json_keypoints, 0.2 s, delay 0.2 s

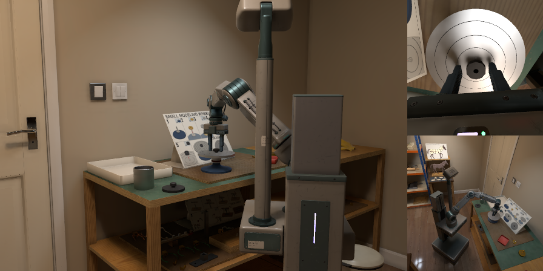R 507 387 118, -1 -1 -100, -31 -95 1, 47. Base. Camera -1281 131 419, 98 17 -13, 17 -98 0
{"arm": {"points": [508.7, 388.4, 238.3, 517.7, 419.2, 117.9, 496.6, 355.5, 118.8]}, "base": [0.0, 0.0, 0.000]}

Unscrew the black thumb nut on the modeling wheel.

{"arm": {"points": [509.3, 387.9, 237.4, 539.5, 398.0, 116.9, 476.4, 375.1, 117.9]}}
